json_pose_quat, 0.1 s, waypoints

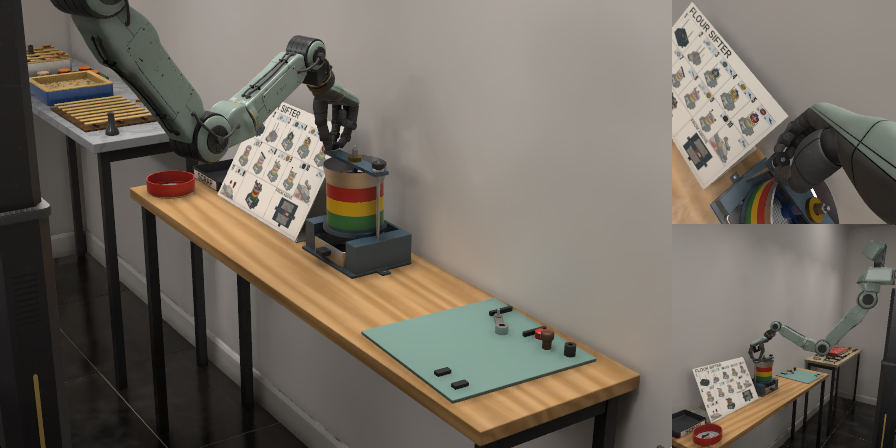R 725 244 259, 0 1 -100, 93 36 0, 19, tips 15 36 148, 31 72 150, 8 76 150, -14 52 68. Base. Camera -581 -1855 966, 50 79 -35, 85 -53 0
{"arm": {"position": [0.725, 0.244, 0.259], "rotation": [0.003, -0.565, -0.825, -0.002], "gripper": 0.019, "thumb": [0.015, 0.036, 0.148], "index": [0.031, 0.072, 0.150], "middle": [0.008, 0.076, 0.150], "ring": [-0.014, 0.052, 0.068]}, "base": [0.000, 0.000, 0.000]}

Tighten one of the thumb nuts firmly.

{"arm": {"position": [0.726, 0.242, 0.259], "rotation": [-0.001, -0.736, -0.677, 0.003], "gripper": 0.002, "thumb": [0.027, 0.068, 0.136], "index": [0.028, 0.057, 0.144], "middle": [0.007, 0.059, 0.143]}, "base": [0.000, 0.000, 0.001]}
